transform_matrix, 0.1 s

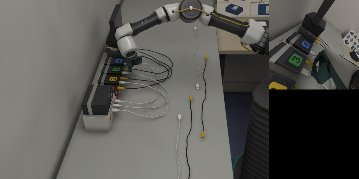R 406 -655 889, 2 -2 -100, -79 -61 0, 0, tips 16 40 107, 19 53 109, 6 44 64, -10 43 57, -22 41 52. Base. Camera 1246 391 1815, -50 -61 -62, -73 68 -8
matrix: 0.610 -0.792 0.016 0.406 -0.792 -0.611 -0.025 -0.655 0.030 0.002 -1.000 0.889; gripper: 0.000; thumb: 0.016 0.040 0.107; index: 0.019 0.053 0.109; middle: 0.006 0.044 0.064; ring: -0.010 0.043 0.057; little: -0.022 0.041 0.052
base: 0.000 0.000 0.000

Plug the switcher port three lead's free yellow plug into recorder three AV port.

matrix: 0.611 -0.791 0.019 0.412 -0.791 -0.611 -0.028 -0.660 0.034 0.002 -0.999 0.889; thumb: 0.023 0.069 0.082; index: 0.027 0.025 0.082; middle: 0.006 0.045 0.063; ring: -0.010 0.043 0.056; little: -0.022 0.042 0.051
